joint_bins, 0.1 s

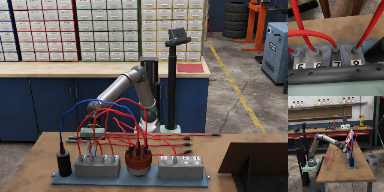R joints 15 23 -18 85 47 38 -57, 673 -253 118, 73 -1 -68, -1 -100 0, 17. Torso joints 250. Base. Camera 1818 38 917, -91 -4 -41, -3 100 -2

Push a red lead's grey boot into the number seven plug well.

128 129 128 128 128 127 127 1 128 128 128 128
